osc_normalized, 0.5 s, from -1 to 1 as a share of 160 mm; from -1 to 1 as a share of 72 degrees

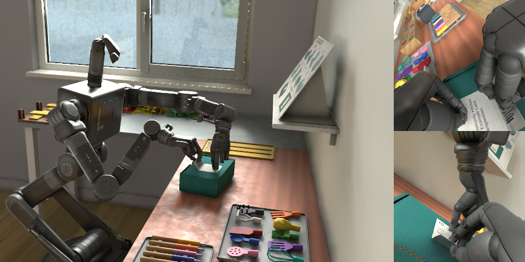R 545 -20 102, 57 1 -82, 82 1 57, 0, tips 15 40 124, 24 50 125, 6 51 125, -10 43 56, -22 42 51. L 623 -27 89, 0 -1 -100, -18 98 0, 0, tips 13 -43 124, 18 -50 125, 5 -47 123, -10 -42 58, -22 -41 53. Base. Camera 1089 -1510 731, -33 89 -30, 93 36 4

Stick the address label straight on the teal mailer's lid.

[-0.001, 0.000, -0.002, 0.002, 0.011, 0.000, 1.00, 0.000, 0.000, 0.000, 0.000, 0.000, 0.000, 0.000, 0.000, 0.000, 0.000, 0.000, 0.000, 0.000, 0.000, 0.000, 0.004, 0.002, 0.002, -0.003, 0.003, -0.003, 1.00, 0.000, 0.000, 0.000, 0.000, 0.000, 0.000, 0.000, 0.000, 0.000, 0.000, -0.004, -0.009, -0.002, -0.002, -0.006, 0.000, 0.000, 0.000]
